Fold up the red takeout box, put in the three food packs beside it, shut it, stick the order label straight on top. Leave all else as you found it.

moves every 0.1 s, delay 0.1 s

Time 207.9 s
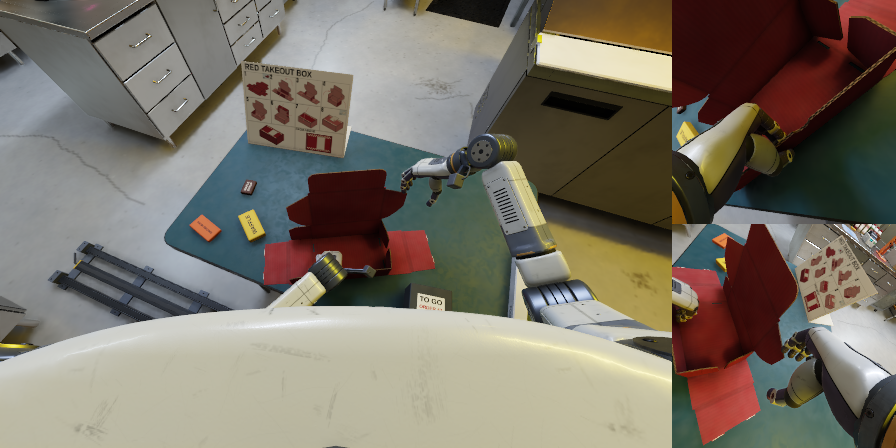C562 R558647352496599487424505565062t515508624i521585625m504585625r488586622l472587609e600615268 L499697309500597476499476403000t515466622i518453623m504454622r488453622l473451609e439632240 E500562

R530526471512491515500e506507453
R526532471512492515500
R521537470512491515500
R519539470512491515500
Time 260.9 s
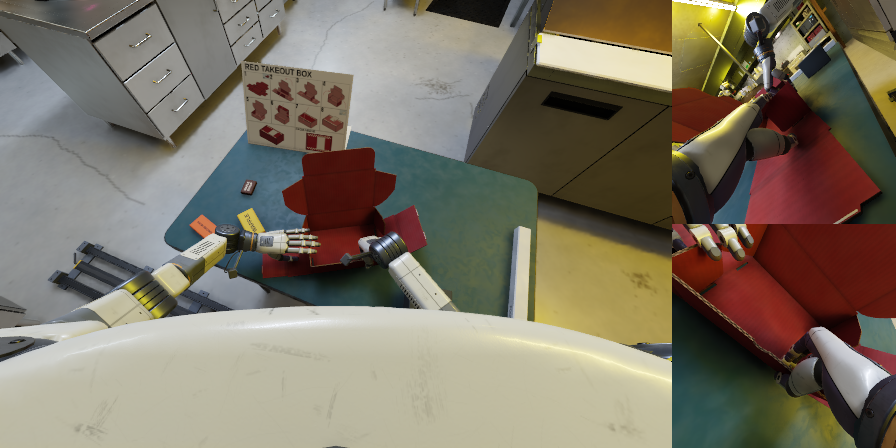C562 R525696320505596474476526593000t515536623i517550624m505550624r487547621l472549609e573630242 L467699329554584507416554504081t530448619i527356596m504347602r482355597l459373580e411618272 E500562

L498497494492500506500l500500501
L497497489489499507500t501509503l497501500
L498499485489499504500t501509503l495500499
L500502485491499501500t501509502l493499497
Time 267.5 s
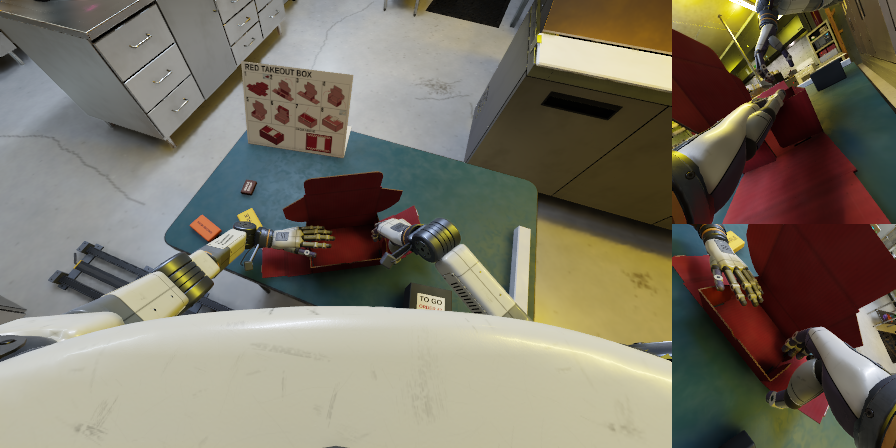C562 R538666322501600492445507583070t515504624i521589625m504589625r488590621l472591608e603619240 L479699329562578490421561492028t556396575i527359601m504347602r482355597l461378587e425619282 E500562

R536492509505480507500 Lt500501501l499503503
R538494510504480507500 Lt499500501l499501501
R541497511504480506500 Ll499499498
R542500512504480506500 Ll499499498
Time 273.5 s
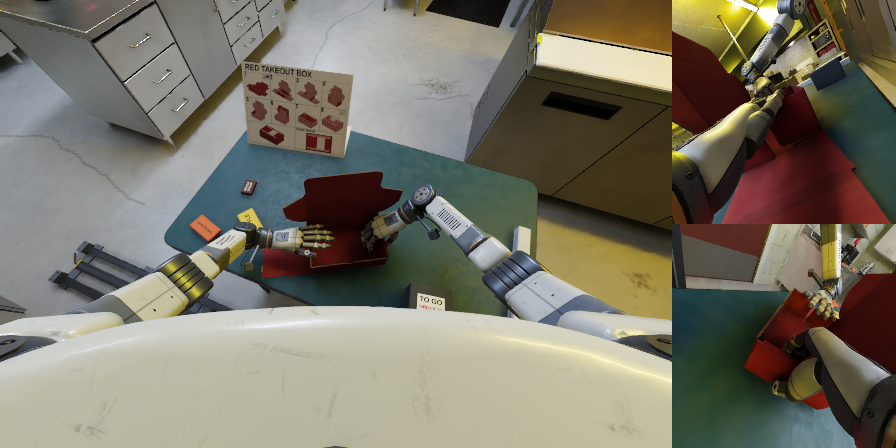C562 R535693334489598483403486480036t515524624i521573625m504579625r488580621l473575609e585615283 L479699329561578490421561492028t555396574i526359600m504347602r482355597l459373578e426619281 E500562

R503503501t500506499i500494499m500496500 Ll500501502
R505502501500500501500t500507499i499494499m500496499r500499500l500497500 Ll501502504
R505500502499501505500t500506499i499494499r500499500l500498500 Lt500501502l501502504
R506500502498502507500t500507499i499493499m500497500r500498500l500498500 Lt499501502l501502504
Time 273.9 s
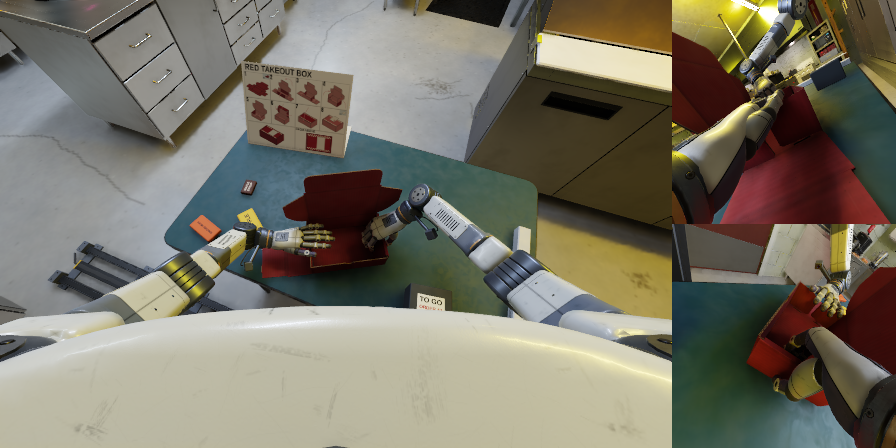C562 R536694334495599485403492479026t516530623i521569625m504574625r488580621l473572609e586615282 L479699329561578489421561492028t555396574i526359600m504347602r482355597l458373577e426618282 E500562

R506500502498501508500t500507498i500490498m500497500l500498500 Ll501502503
R506499501498501508500t501508498i500489498m500497500r500498500l500498500 Lt499501501l501501503
R505499501498501508500t501508498i500487497m500497499r500498500l500498500 Lt498500501l500501503
R503499501498501508500t501509498i500486497m500497500l500498500 Lt499500501l500501503
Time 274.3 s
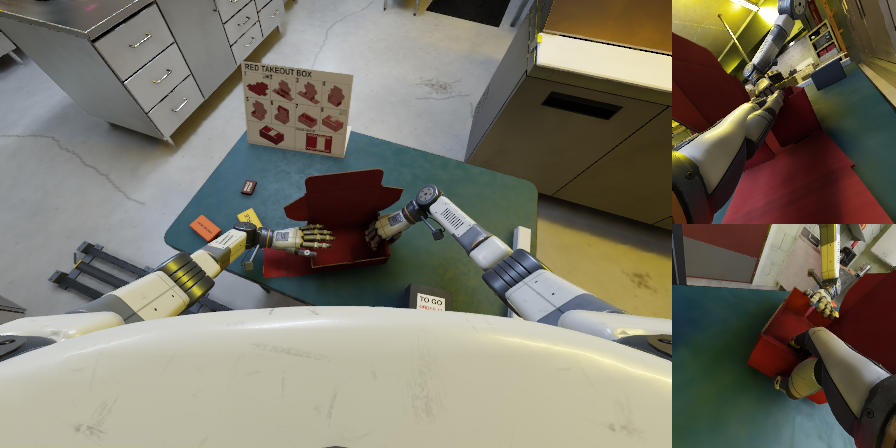C562 R538694335485597482404482481022t515533622i521569625m504571624r488578621l472569609e585615283 L480699329561578489421561492029t554396575i526359600m504347602r482355597l460375581e426618282 E500562

R502499501499501507500t502511497i500485496m500496499r500498500 Lt500500501l500503504
Rt502512497i499484496m500496499r500498500l500498500 Lt499500501l500502502
Rt502514495i499483495m500495498r500498500l500498500 Lt498500500l500502503
Rt502515495i499483495r500497500 Lt499500500
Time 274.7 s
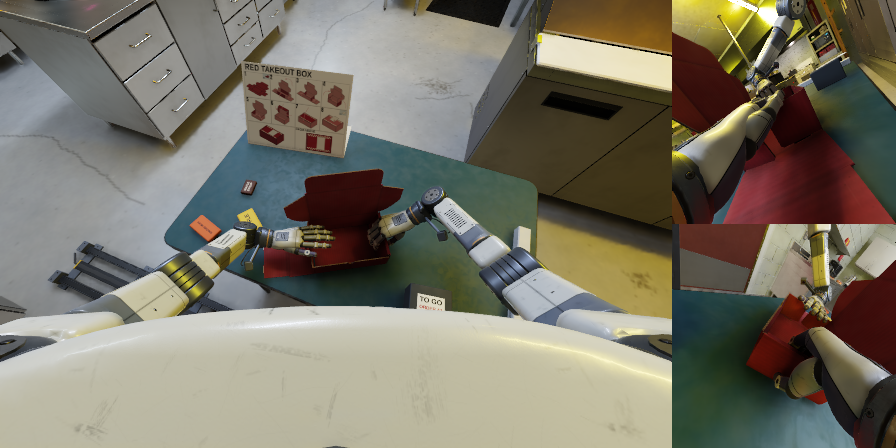C562 R538694335477595481405473482020t515534623i521569626m504569625r488576621l472568609e584615284 L480699329561578490421561492029t555396575i526359600m504347602r482355597l460376584e426618281 E500562

Rt502516495i499482495m500494499l500498499 Lt498500500
Lt501500500
R500500501499500501500t502518494i499482494m500495499r500497500l500498500 Lt500500501l500501501
Rt503520493i500482494m500495499 Lt499500500
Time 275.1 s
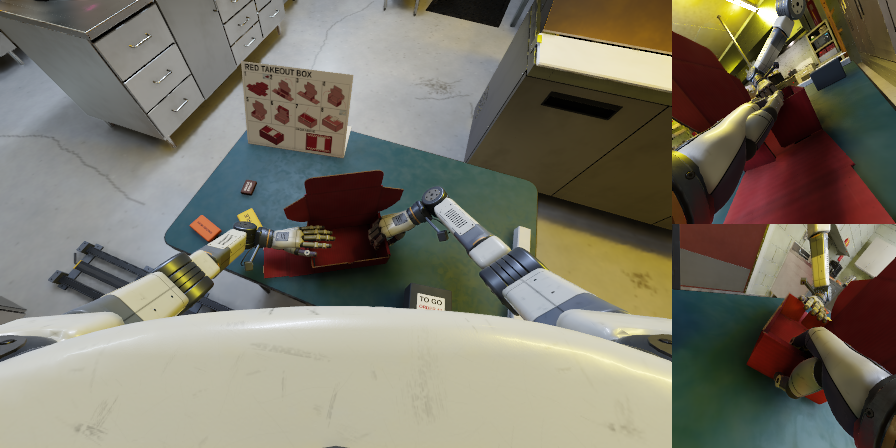C562 R538694335477595481405473482016t515535623i520566626m504567624r488573621l472566609e584615284 L480699329561578490421561493029t554396574i526359600m504347602r482355597l460376584e426619281 E500562

Rt503521492i500481493m500495498r500497499 Lt497499500
R499500501t503522491i500481493m500495498r500497499l501498500 Lt496499501l500502502
Lt496499501l500503502
Rt503523490i499481493m500496499r500498500l500498500 Lt495499501l500503502
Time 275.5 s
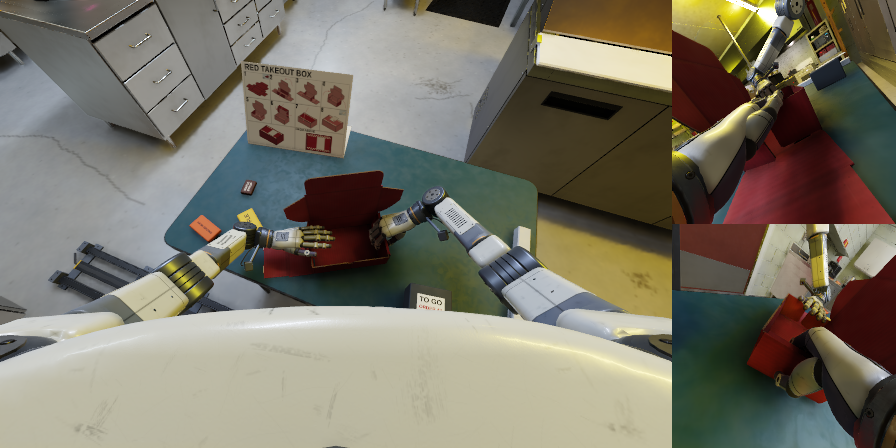C562 R538694335476595481405473483012t515537622i522563625m504564624r488569620l473564609e584615284 L479699329561578490421561493028t553395574i526359600m504347602r482355597l460377585e425619281 E500562

Lt498500501l500502502
Rt504525489i498480493m500496499r500498500l500498500 Ll500502502
Ll500501501
Rt504527488i499480492m500496499r500498500l500498499 Ll500502502
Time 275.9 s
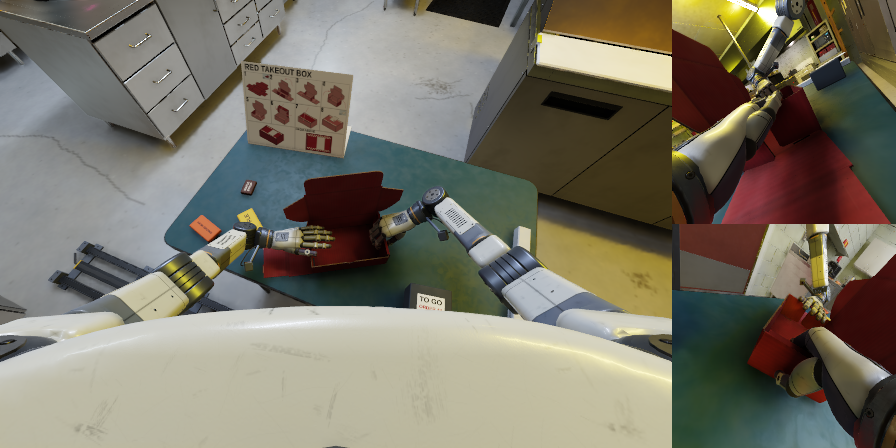C562 R538694335476595481405473483009t515538622i521561625m504562623r488567621l472563609e584615284 L479699329561578490421561492027t551395574i526359600m504347602r482355597l460379586e426619281 E500562

Rt505528487i500479492m501495499r500498500l500498499
R499500501500500500500t505529486i499479491r500498500 Ll499500501
R499500501t504529485i498480491m500496499r500498500 Ll499500501
Ri498479491r500498500
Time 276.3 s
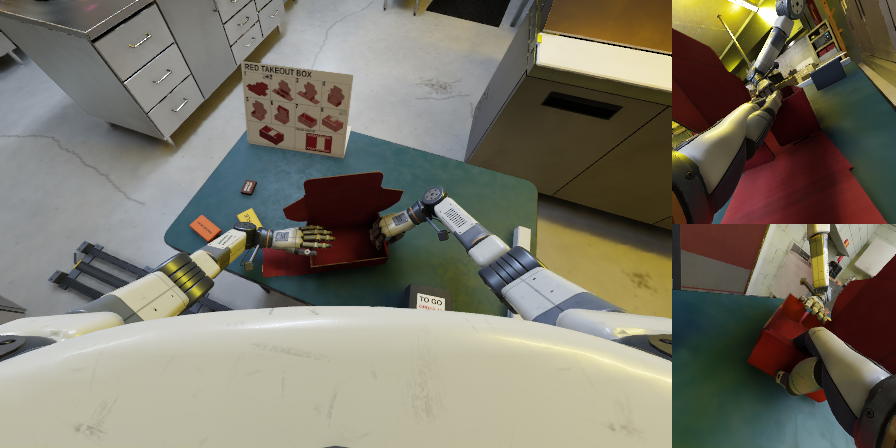C562 R538694335477595481405473482004t515540622i519559624m505559623r488565620l473561608e584615284 L479699329561578490421561492027t551395574i526358600m504347602r482355597l460379587e426618281 E500562

Rt505529485r500498500 Ll500500501
Rr500498500 Ll500499499
hold
Rr500498500
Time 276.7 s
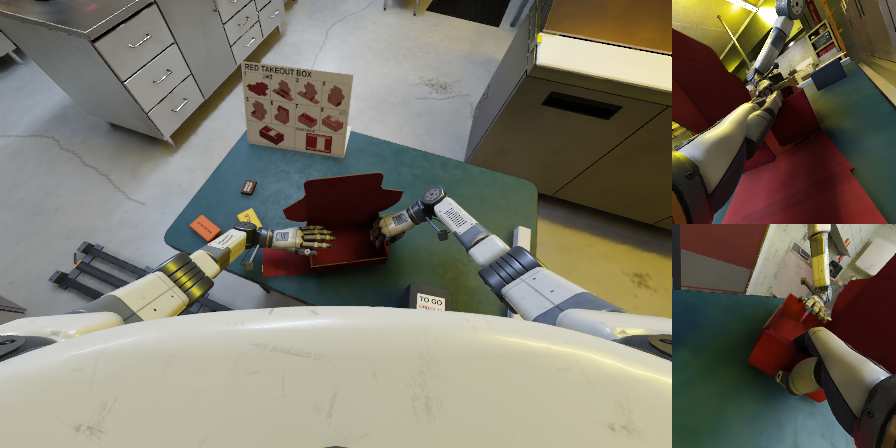C562 R538694335477595481405473482004t516540622i522558625m504559623r488562620l473561608e584615284 L479699329562578490421561493028t551395575i526358600m504347602r482355597l460377586e425619281 E500562

hold
hold
R498501500501499493500r500498500 Lt500500499l499499498
R497502500503498486500
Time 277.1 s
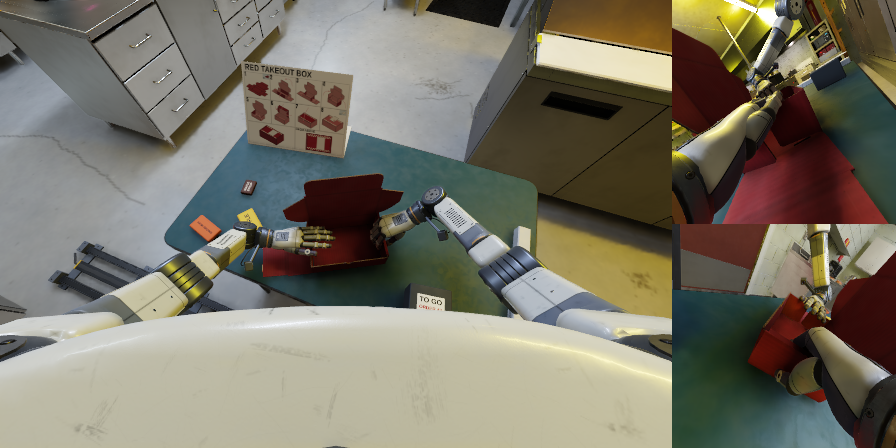C562 R538694335477595481405473482004t516540622i522559625m504559623r488561620l473561608e584615284 L480699329561578491421561493028t551395575i526358599m504347602r482355597l461378587e425619281 E500562

R496502500504497480500 Ll499498497
R496503500504497480500t504530485i497477490m501495499r500498500 Lt499500501
R496503500504497479500 Lt500500501
R497504499504497481500 Ll499499497
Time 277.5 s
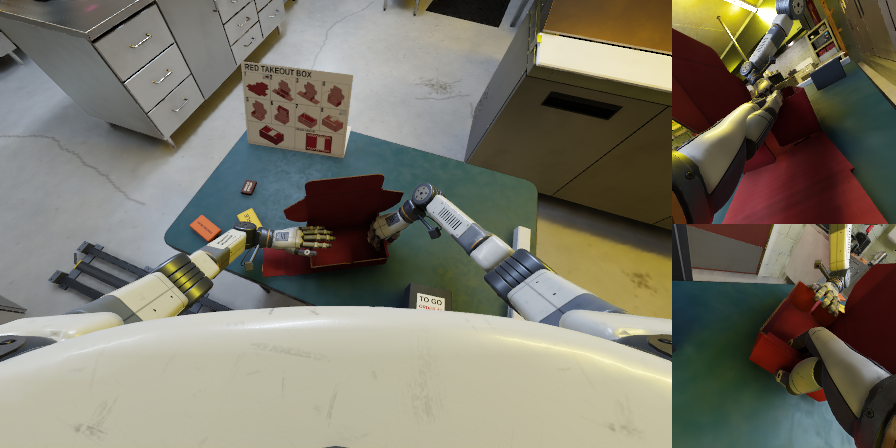C562 R538694335498599485402495479003t516540623i523558625m504558623r488559620l473561608e586614283 L479699329561578491421561493028t552395574i526358599m504347602r482355597l460378586e425619281 E500562

R498504499503498486500t503532483m500497499r500498499 Lt499500501l499499497
Ll499499496
Rt503534482m500499500 Lt497500501l499498495
R502504500 Ll499498495
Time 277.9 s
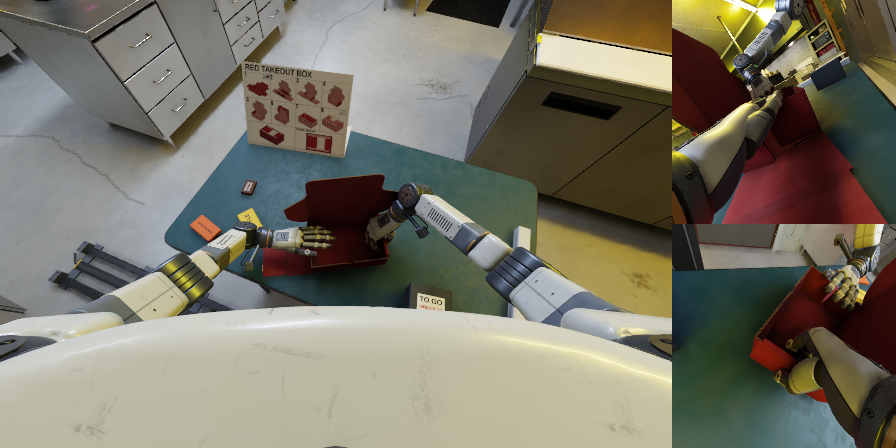C562 R538694335516598489404514477004t517538624i524557625m505556623r488556620l473560608e587614284 L480699329561578491421561493028t552395574i526358599m504347602r482355597l460376585e426619282 E500562

Ll500500498
Lt498500501l500500499
hold
Rt501518493i497489496m500499500 Lt499500502l500500501
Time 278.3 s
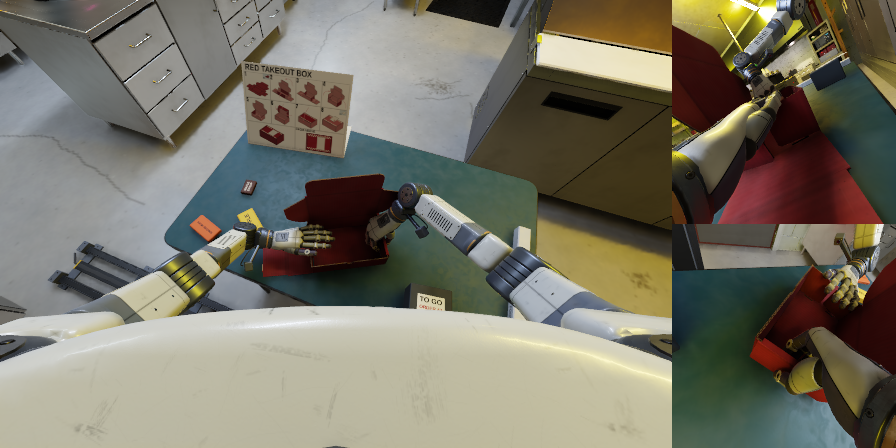C562 R538694335516598489404513477004t517538624i524557625m505557623r488556620l473560608e587614284 L479699329561578489421561492027t550394574i527358599m504347602r482355597l460376581e426618282 E500562

Rt500499500i500499500m500499500 Ll500500501
Rt500498500i501502500m500502500r500502500l500502500
Rt500496500i501504500m500505500r500505500l500505500 Lt499501501
Rt499489500i501511500m500510501r500510501l500510501 Ll500501501
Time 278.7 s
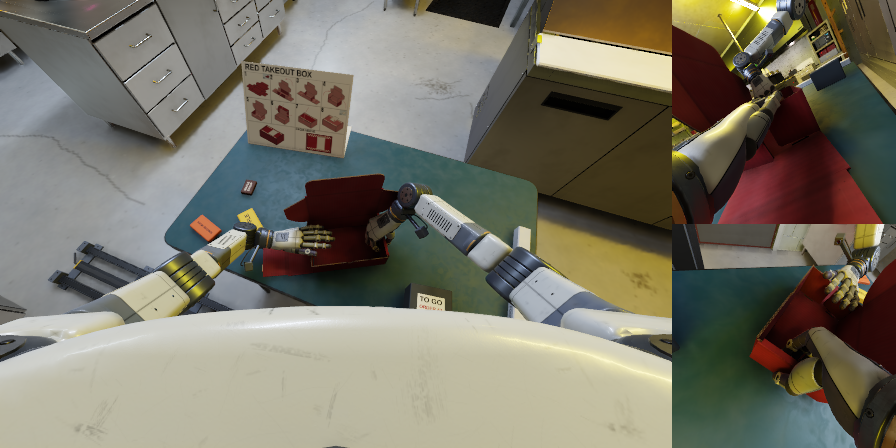C562 R538695335517598489404514477009t517535624i524559625m505559623r488558619l473562608e587614284 L480699329561578489421561492027t550394575i527358599m504347602r482355597l460376581e426618282 E500562

Rt499484500i499516500m500516502r500511501l500511501 Ll500501502
Rt499488501i498516500m499510502r500511502l500509500 Lt503501501
Rt499494500i497507500m499506501l500505500 Ll500501502
Ri498500500r499504501 Ll500501502
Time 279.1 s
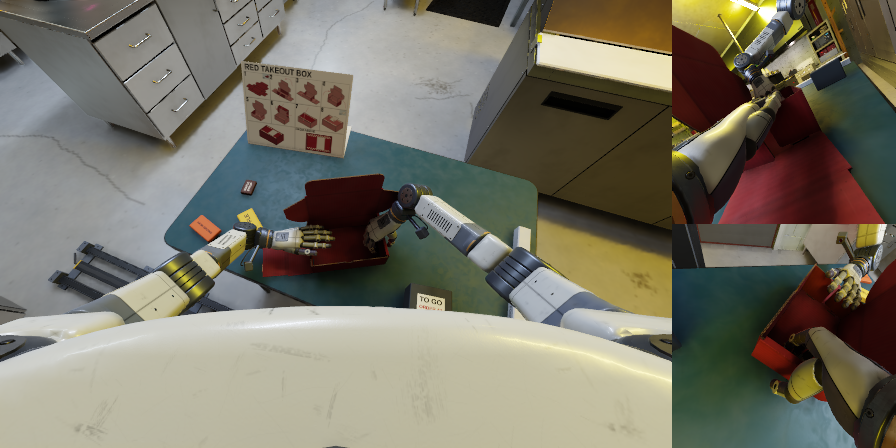C562 R538695335517598489404514476037t516521624i523575625m504572625r488570621l473573609e587614283 L479699329561578489421561492027t550395575i527358599m504347602r482355597l460376583e426618282 E500562

Rr499502500 Lt502501500l500501502
Ri499498500 Lt504502499l500501502
Rr500501500 Lt502501499l500502503
R500496500500502503500 Lt504502499
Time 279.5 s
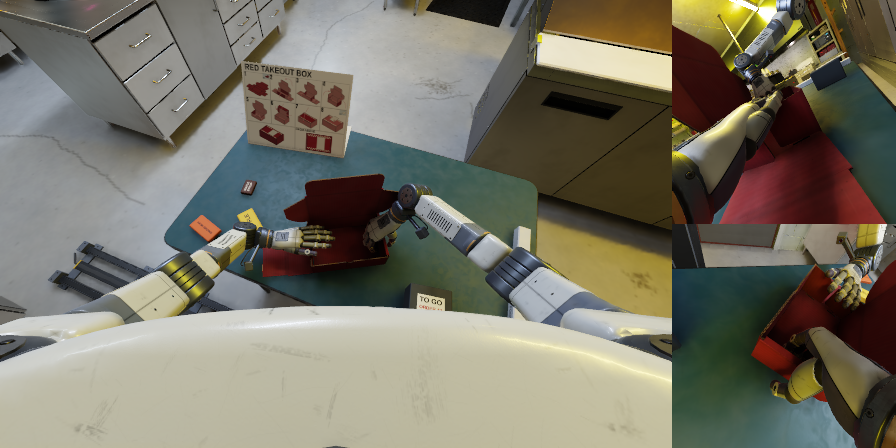C562 R538695335517598489404514476037t515521624i521573625m504572625r487573622l473575609e587614283 L479699329561578490421561492028t552395574i527358599m504347602r482355597l460376584e426618281 E500562

R501487501500504509500 Lt505502500l500502503
R501473501502505510500 Lt505502500
R499458503505505505500 Lt500500501
R488455506508504499500e523492494 Lt503501500l500501501
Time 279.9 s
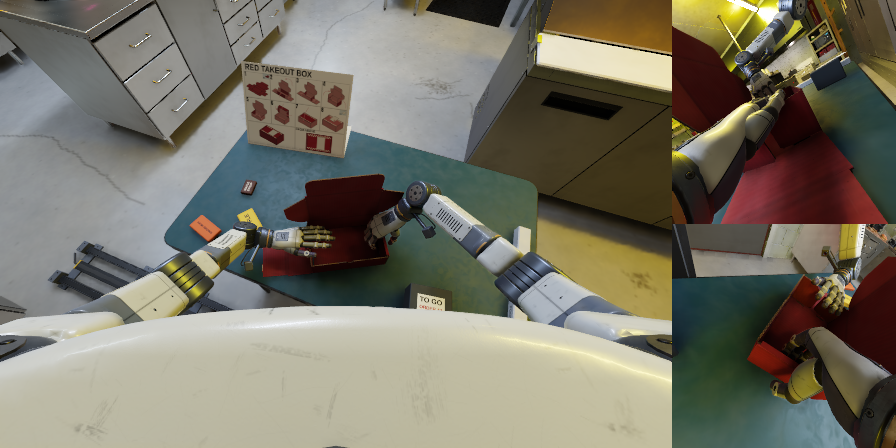C562 R538689335507599490402505481037t515521624i521573625m504572625r487573622l473575609e590614281 L479699329561578490421561492030t557397574i527358599m504347602r482355597l460377586e426618281 E500562

R473465512510504497500 Lt495498501
R470481512508503497500 Lt499499500
R480491509 Lt498499500
Lt496499500i500497497
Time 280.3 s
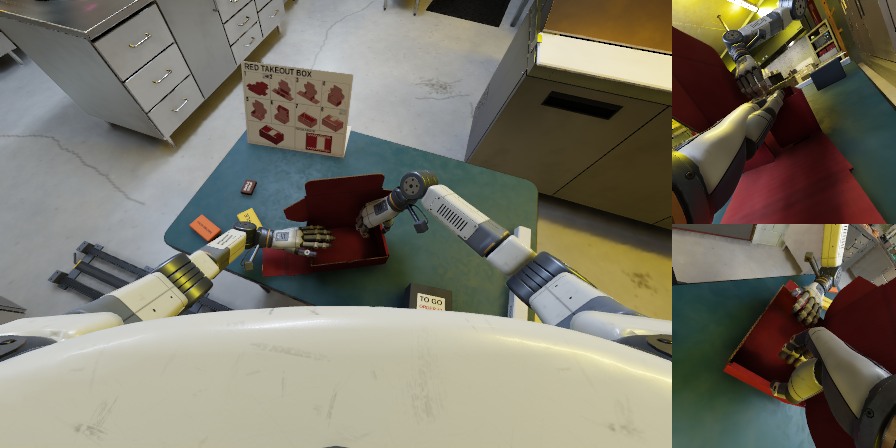C562 R530676339510599501401510487037t515521624i521573625m504572625r487573622l473575609e595612280 L480699329561578490421561492029t555396574i527358599m504347602r482355597l460377586e425619281 E500562

hold
R500501500
hold
Li500501500
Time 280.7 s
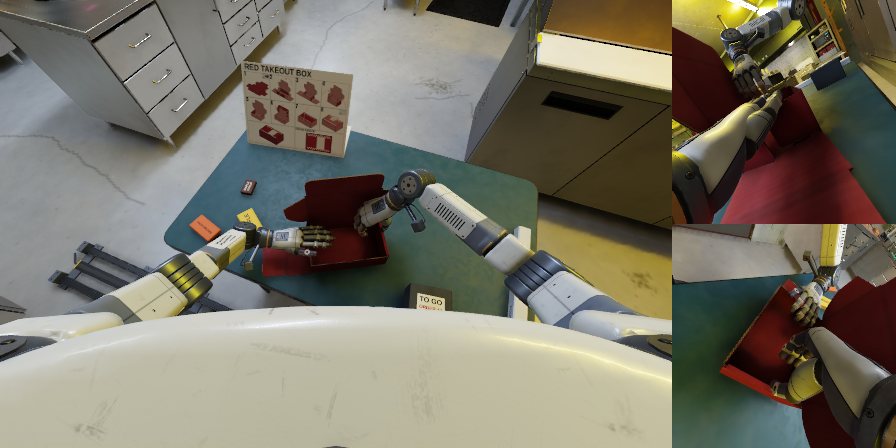C562 R529676339510599501401510487037t515521624i521573625m504572625r487573622l473575609e594612281 L479699329561578490421561492029t552395574i527355596m504347602r482355597l460377585e425619281 E500562

R499501500
Li500501501
R499501500
hold
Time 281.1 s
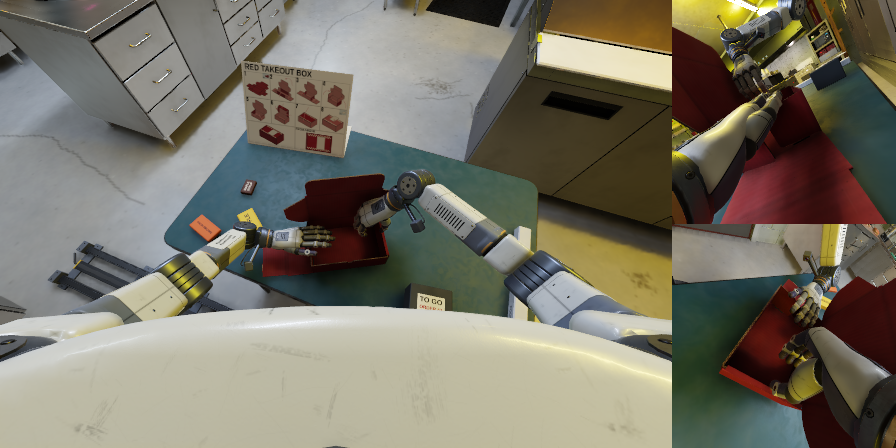C562 R529676339510599501401510487037t515521624i521573625m504572625r487573622l473575609e594612281 L479699329561578490421561492029t551395574i527356596m504347602r482355597l460377585e425619281 E500562

Ll499501500
hold
R501501500
R502506500
R503512500 Ll500499500
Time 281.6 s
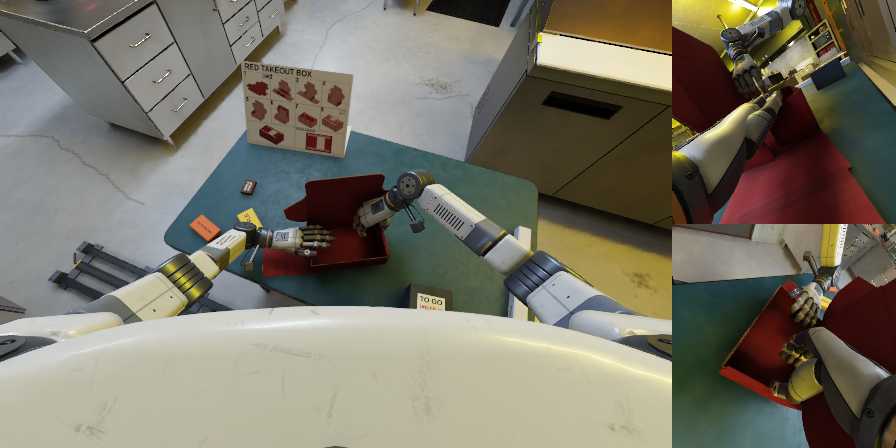C562 R529676339510599501401510487037t515521624i521573625m504572625r487573622l473575609e594612281 L479699329561578490421561492028t551395574i527357597m504347602r482355597l460378585e425619281 E500562

R502516500
R501516501 Ll500500501
R501516500 Lt501500500
R502517500 Lt503500500l500501501
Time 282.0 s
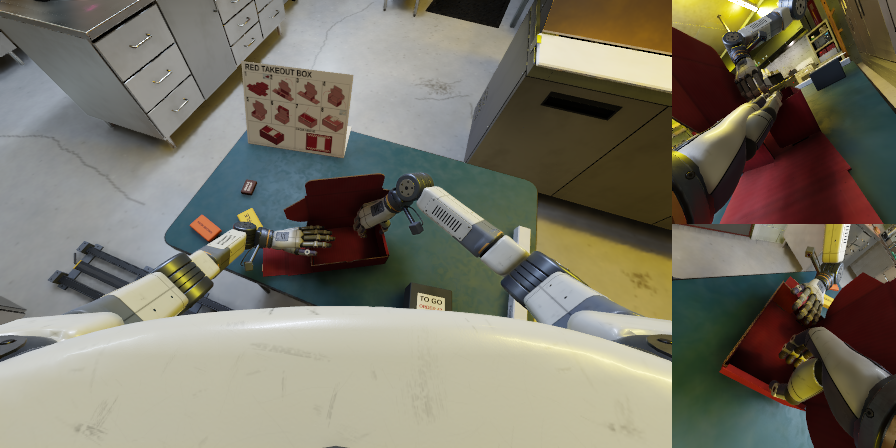C562 R529679340511599502401511487039t517519624i521573625m504572625r487573622l473575609e593613282 L480699329561578490421561492028t551395574i527357597m504347602r482355597l459376584e426619282 E500562

Rt498503501 Lt504501500
Rt497504501
Rt496504501 Ll501501501
R504516498499500502500t496504501 Ll501502502
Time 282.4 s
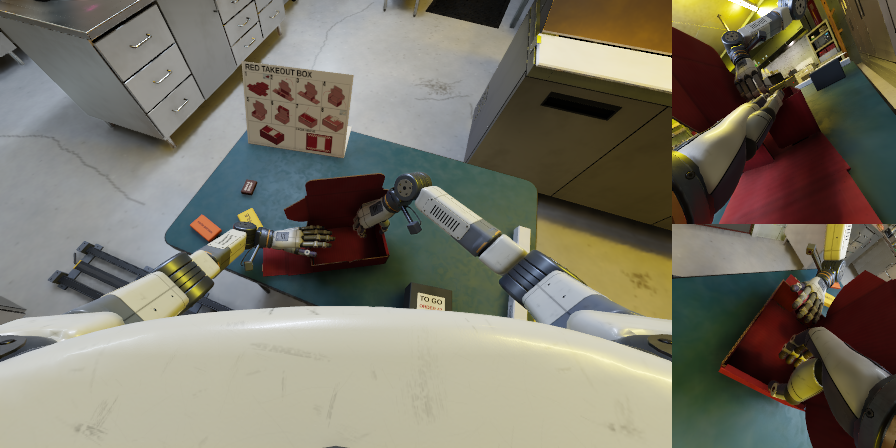C562 R529679341512599502402512487038t517519624i521573625m504572625r487573622l473575609e592613282 L480699329561578490421561492029t555396574i527357597m504347602r482355597l459377585e426619282 E500562

Rt495505500
R504516499t495505500 Ll501501501
R504514499t495505500 L501496502l501501501
R504510499t495506500 L501484502e471498486
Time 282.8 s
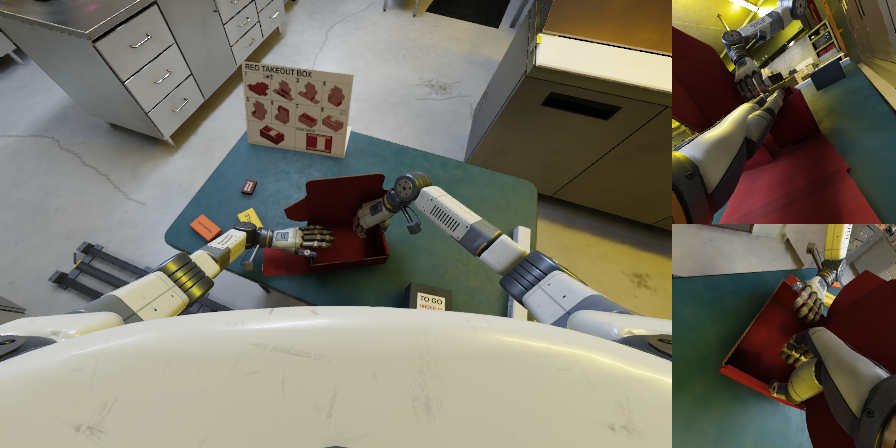C562 R529679341513599502402513488038t517520624i521573625m504572625r487573622l473575609e592613282 L480699329561578489421561492029t555396574i527357597m504347602r482355597l461378586e425619282 E500562

R503508499 L500473502500499503500l501500500e454495478
Rt495505500 L500468501501497508500l499499499
Rt495504500 L501467500503495512500
L502467499503495514500l499499499
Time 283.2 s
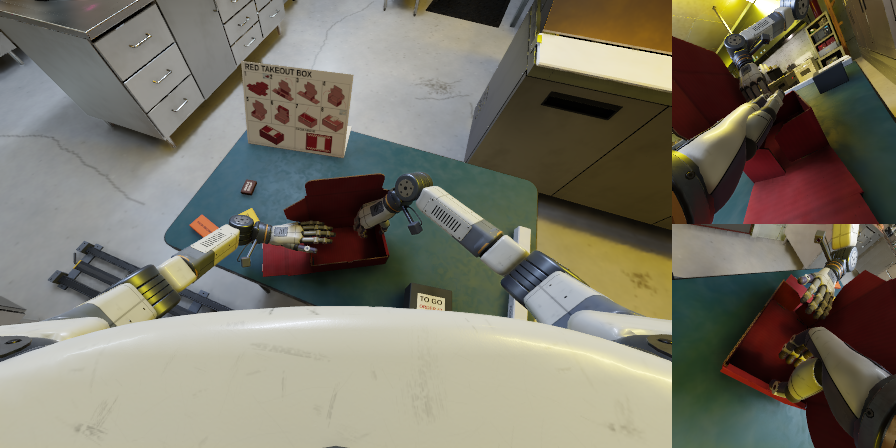C562 R529679340512599501402512488036t516521625i521573625m504572625r487573622l473575609e593613281 L479688329554584492416553490029t555396574i527357597m504347602r482355597l460378586e407616273 E500562

Rt495504499 L503468499503495513500
Rt495504499 L503468501503495513500
L503475501503496510500
Rt495504499 L502485501e485485504
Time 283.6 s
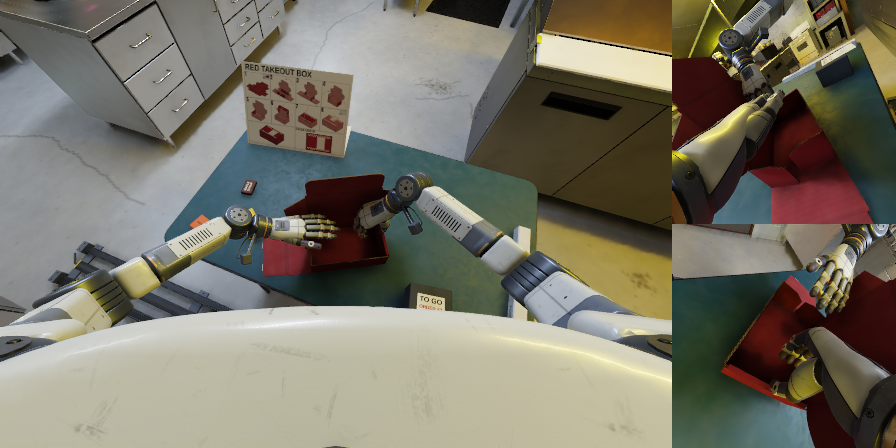C562 R529679340512599501401512488036t515521625i521573625m504572625r487573622l473575609e593613281 L479678329540592499409539487029t555396574i527357597m504347602r482355597l460377585e396610271 E500562

hold
hold
hold
hold
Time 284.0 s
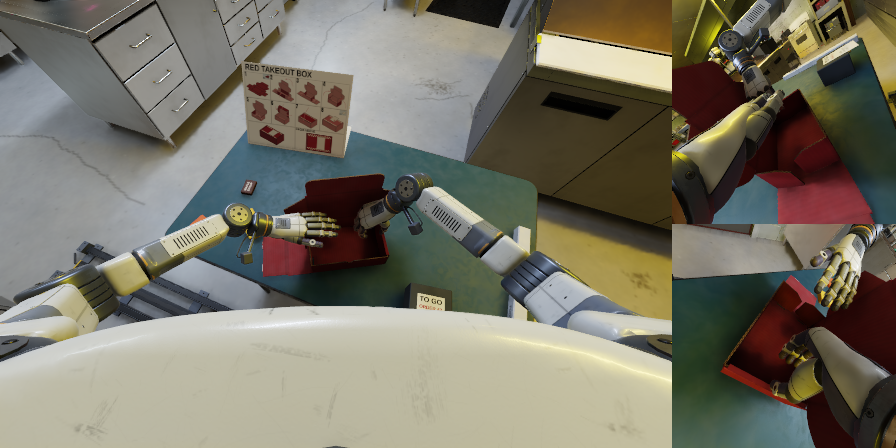C562 R529679340512599501401512488036t515521624i521573625m504572625r487573622l473575609e593613281 L479676328538593500408537486029t555396574i527357597m504347602r482355597l460377585e392606272 E500562

hold
L500501503
L500502503
hold
hold
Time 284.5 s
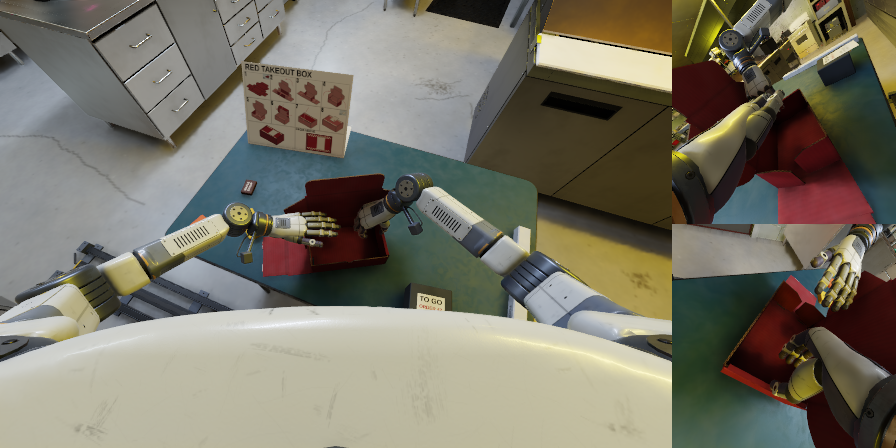C562 R529679340512599501401512488036t515521624i521573625m504572625r487573622l473575609e593613281 L479676329538593500408537486029t555396574i527357597m504347602r482355597l460377585e393606272 E500562

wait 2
Lt511508504i499505505m500502502r500501501
Lt523533520i498512512m500513511r501506506l501501502
Lt515563538i496527522m500526519r503515514l503504506
Lt481586545i496527520m499534517r504527519l507511512
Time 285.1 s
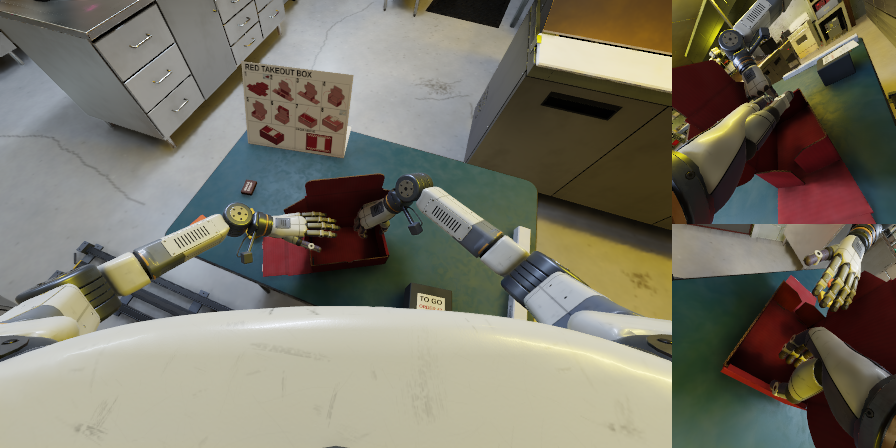C562 R529679340512599501401512488036t515521624i521573625m504572625r487573622l473575609e593613281 L479676329538593500408537486039t572413585i525364605m504354609r483358601l460378586e393606272 E500562

Lt442587532m499528513r504532518l509512512
Lt448559514i498515507m500520506l508513511
Lt465531500m500512503l505508506
Lt487512497l503505504
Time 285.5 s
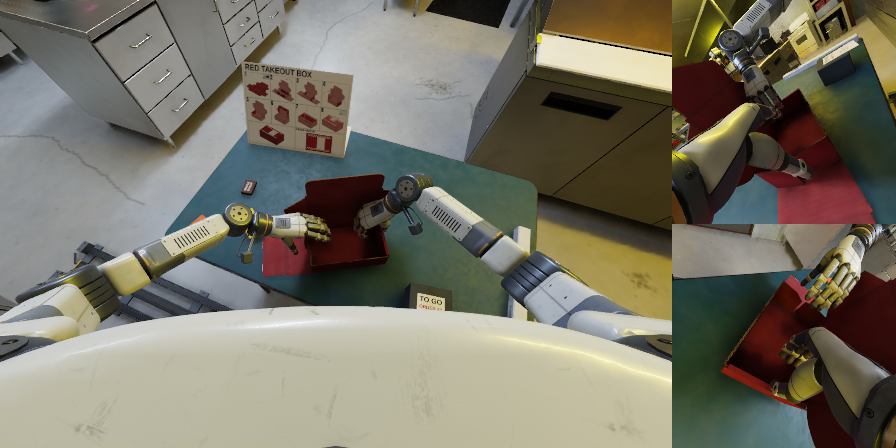C562 R529679340512599501401512488036t515521624i521573625m504572625r487573622l473575609e593613281 L479676329538593500408537486096t522508625i521393624m504390625r487392621l470394601e393606272 E500562

Lt493504498
R501507501 L503500502500499502500t496493501i500508502m500507500r500506500l501505503
R501497501 L515499505500498508500t498489501i500516501m500513500r500512500l501509505
R504485501500500503500 L529498508500496514500t499484501i500515501r500512500
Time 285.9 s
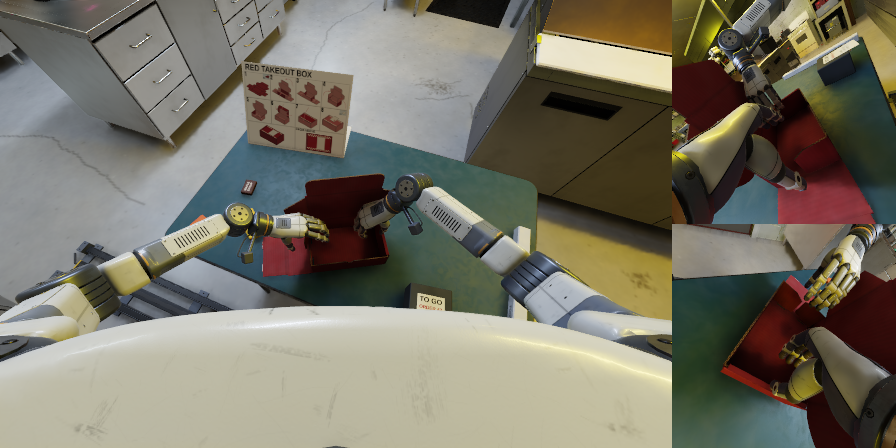C562 R529679339512599501402512488035t513523624i521573625m504572625r487573622l473575609e593613281 L481676329535594500407534485090t515505624i521402626m504399625r487399622l472399604e393605273 E500562

R514473503500503508500t498502500 L539498510500495517500t500488500i500511500m500512500r500512500l501509504
R527469504501506513500t503498500 L540502508500495518500t500489500i500504500m500512500r500512500l500510503
R542478506501508517500t504497500 L534515508500494517500t500495500i500504500m500511500r500506500l500510502
R551488508501508518500t504497500 L526531508499494515500t500496500i500504500m500505500r500505500l500505501
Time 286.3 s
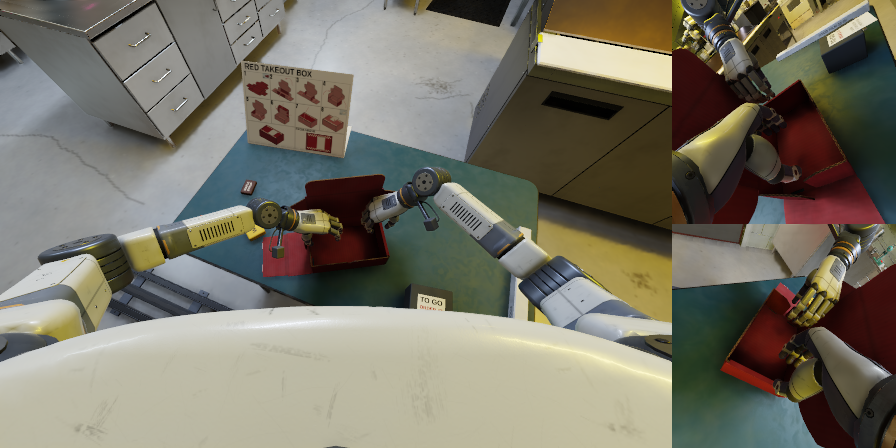C562 R537669340498600502400498493034t513523624i521573625m504572625r487573622l473575609e602610275 L494677332513599501403513479063t515491624i521413626m504414625r487413621l473413609e401602287 E500562

R557496511500508517500 L517545508498494512500i500504500m500503500r500503500l500502500
R556499513500508516500 L511550508498496509500t500494500i500502500
R550500516501508517500 L505547505499497505500t500499500i500502500m500501500r500502500
R541500521501509517500 L501538503t500492500i500504500m500503500
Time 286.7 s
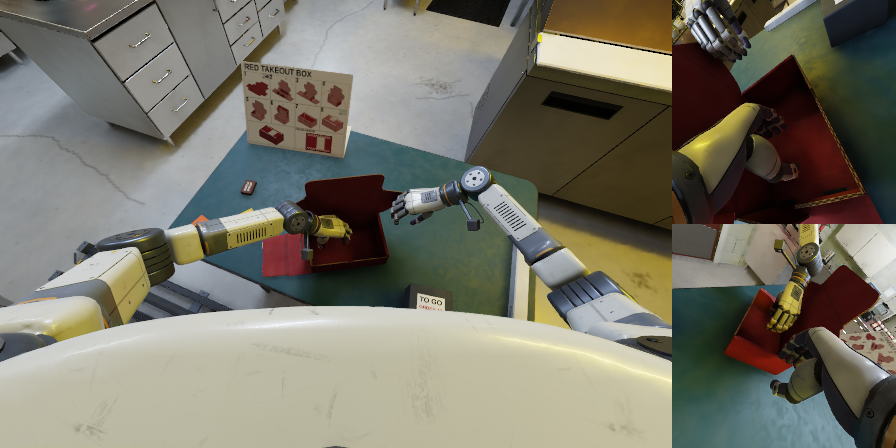C562 R555668344479598503402479503036t515522624i521573625m504572625r487573622l473575609e608608270 L498693335500600499404500474056t515488624i521416626m504417625r487416621l473415609e412607290 E500562

R525501530501509517500 L499522501t500502500i500501500m500500499
R511502538501509517500 Lm500499500
R502505543501508516500 Li500497500m500498501
R500506543500507515500 Li500497500m500499501
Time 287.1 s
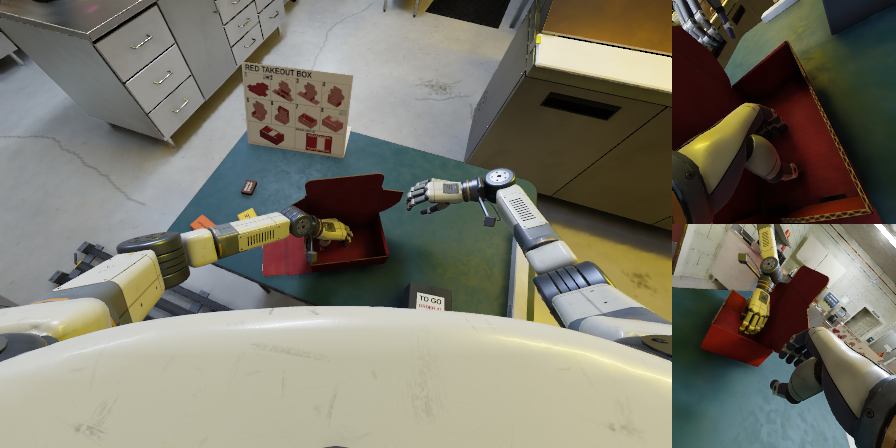C562 R563668359455589509412454514036t515521624i521573625m504572625r487573622l473575609e600609281 L499698337500600500404500473055t516489624i521420625m504418625r487416621l473415609e418610291 E500562

R486504530500506510500 Lt499501500i500496500
R466501512500506505500 Li499495500
R463502487500508501500
R479503465500512500500e523526431 L496510498500500501500t498500500i499494500m499498501
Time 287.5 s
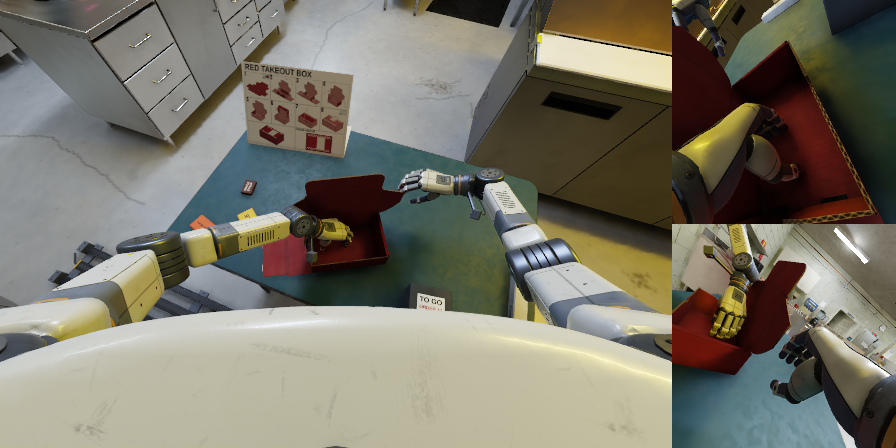C562 R553668365447584513419445521036t515521624i521573625m504572625r487573622l473575609e593612283 L499698336501600500404500473056t516489624i521418625m504418625r487416621l473415609e418610290 E500562

R494504452500515500500 Lm499498501
R492505452500518500500 L496510499m499498501
R483504460500519500500 Lt497500500
R474504467500521500500i501500501 Lm499497501
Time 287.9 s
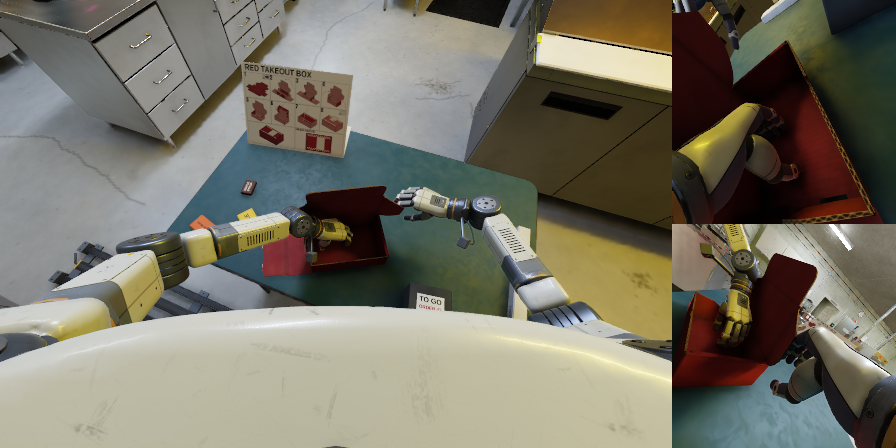C562 R550669350451584523424446536036t515521624i520572625m504572625r487573622l473575609e600617261 L499698336500600500404500473057t516490624i521418625m504418625r487416621l473415609e417610291 E500562

R468502475500521500500 Li500495501
R463502482500521500500 Lt497500501
R466501490500518500500i501501500e494504475
R478501496500511501500e497502488 Li501497500
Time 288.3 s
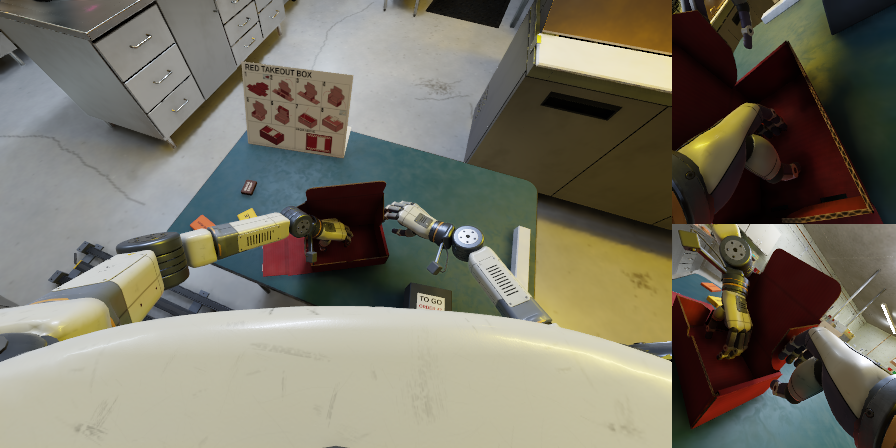C562 R538670341460584537438446557035t515521624i521571626m504572625r487573622l473575609e600621239 L499698336501600500404500473057t516489625i520417626m504417625r487416621l473415609e418610291 E500562

Ri501502500e500501497 Lm500498501
R499502502
Ri501503500 Lt496502500
R500502501499500499500t500502500i500499500m500498500r500497500l500498500 Lt496504499i500494500m500494501r500498500l500498500
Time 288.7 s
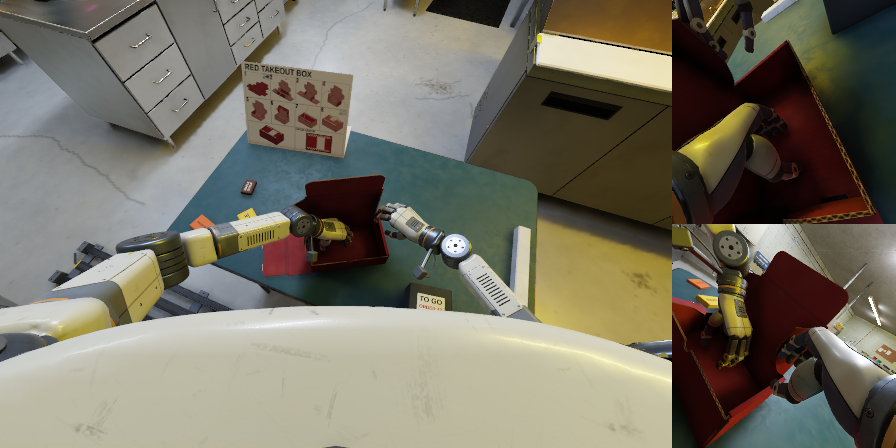C562 R536669341461584538441445559036t515521624i521572625m504572625r487573622l473575609e599621238 L499697336500600500404500473057t516489625i521416625m504418625r487416621l473415609e418610291 E500562

R511502501495503497500t500505500i500497500
R524503500490507494500t501515497i499491498m500496499r500498500 Lt496505499m500493501r500498500
R531503497487510492500t502524493i499486497m500493498 L497503497t496505500i500495500m500493501l500499500
R527502493485510492500t500497501i500502500m500499500 L498494494t496505500
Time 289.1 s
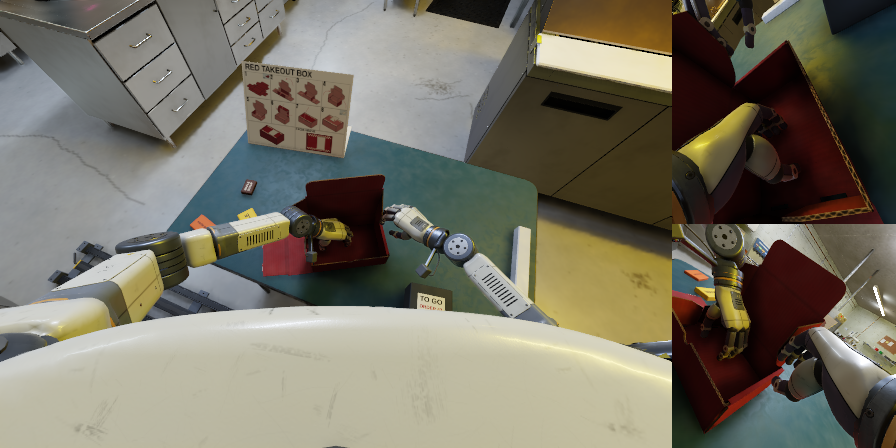C562 R542670340467588533441453566022t516530623i521566624m504569625r487570622l473573609e605617239 L499697336501600500404501473060t515490624i521414625m504416625r487414621l472413609e418610291 E500562

R514502484485511492500i500508502m500502501 L498475490t498503500m499494501
R501500477485512492500i501511502 L498455488500499500500t502499500i500502500m500498501e472485500
R490500469485512491500 L492443487501497500500t503498500i500503500m500503500e466481498
R485499467485512491500i501500500 L486445486500497499500i500504500m500504499
